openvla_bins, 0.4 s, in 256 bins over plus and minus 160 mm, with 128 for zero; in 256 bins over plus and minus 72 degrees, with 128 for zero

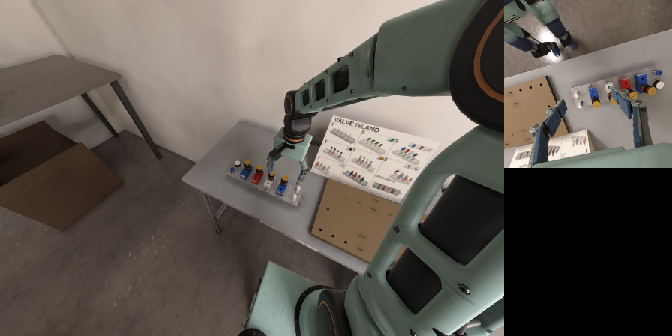R 121 25 619, 1 64 77, -87 -37 31, 100. Base. Head 24 50. Camera 694, 0 -64 -77

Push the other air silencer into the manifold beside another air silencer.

122 129 128 129 127 128 184 128 128 128 128 128
